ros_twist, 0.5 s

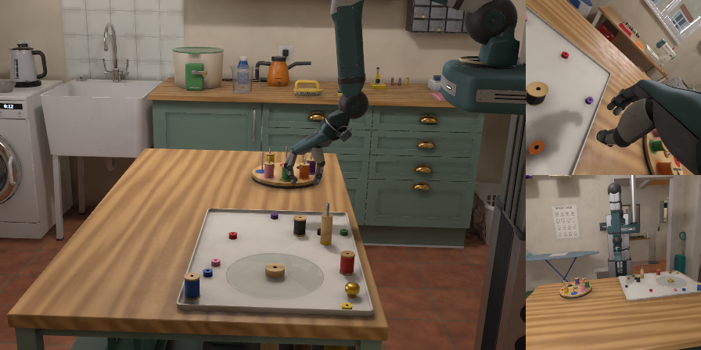R 477 -24 968, 0 -1 -100, 100 -8 0, 42, tips 15 19 125, 24 76 126, 7 76 126. Base. Camera 399 1516 1469, 12 -94 -31, -99 -13 2

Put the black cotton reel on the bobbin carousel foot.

twist: {linear: {x: -0.001, y: 0.218, z: -0.041}, angular: {x: 0.00, y: -0.01, z: 0.52}}
gripper: {position: 0.042}
thumb: {thumb_x: 0.000, thumb_y: 0.000, thumb_z: 0.000}
index: {index_x: 0.000, index_y: 0.000, index_z: 0.000}
middle: {middle_x: 0.000, middle_y: 0.000, middle_z: 0.000}
cmd_vel: {linear: {x: 0.000, y: 0.000}, angular: {z: 0.000}}
